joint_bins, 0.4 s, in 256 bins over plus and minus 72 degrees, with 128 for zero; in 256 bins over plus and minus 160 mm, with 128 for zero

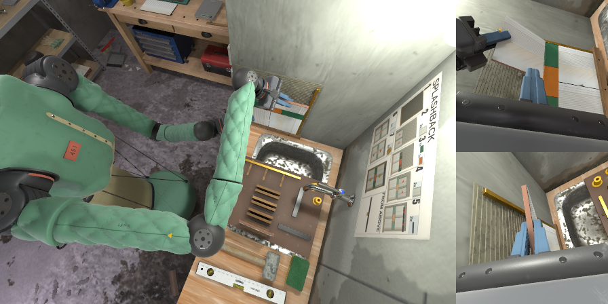R joints 81 18 -78 91 -151 89 108, 952 61 375, 78 -13 -61, -45 -80 -39, 9. L joints 16 2 -26 118 -39 -56 126, 808 62 298, 99 13 -3, -3 0 -100, 0. Torso joints 867. Base. Camera 735 -379 1053, -5 38 -93, 99 -12 -10

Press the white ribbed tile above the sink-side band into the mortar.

128 127 128 126 128 127 128 0 138 122 131 107 115 136 139 0 128 128 128 128
